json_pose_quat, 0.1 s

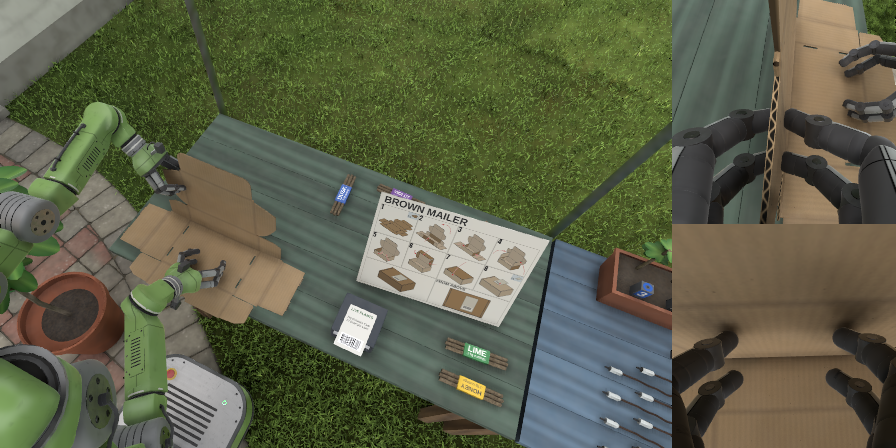R 460 -32 30, 76 1 -65, -1 100 1, 72, tips 19 -42 146, 18 45 147, -18 43 146, -18 -43 147. L 594 108 146, -6 -70 -71, -99 -6 15, 0, tips 19 5 139, 18 -9 140, -18 -9 140, -18 4 137. Base. Camera 201 -523 1079, 45 17 -88, 42 -91 3
{"right": {"position": [0.460, -0.032, 0.030], "rotation": [0.416, -0.003, 0.909, 0.005], "gripper": 0.072, "thumb": [0.019, -0.042, 0.146], "index": [0.018, 0.045, 0.147], "middle": [-0.018, 0.043, 0.146], "ring": [-0.018, -0.043, 0.147]}, "left": {"position": [0.594, 0.108, 0.146], "rotation": [0.307, 0.693, -0.611, 0.229], "gripper": 0.000, "thumb": [0.019, 0.005, 0.139], "index": [0.018, -0.009, 0.140], "middle": [-0.018, -0.009, 0.140], "ring": [-0.018, 0.004, 0.137]}, "base": [0.000, 0.000, 0.000]}

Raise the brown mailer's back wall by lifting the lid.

{"right": {"position": [0.461, -0.034, 0.022], "rotation": [0.413, -0.004, 0.911, 0.001], "gripper": 0.069, "thumb": [0.019, -0.041, 0.147], "index": [0.018, 0.043, 0.147]}, "left": {"position": [0.600, 0.108, 0.143], "rotation": [0.312, 0.701, -0.602, 0.223], "thumb": [0.018, -0.001, 0.135], "index": [0.018, 0.003, 0.134], "middle": [-0.018, 0.010, 0.130], "ring": [-0.018, -0.013, 0.129]}}
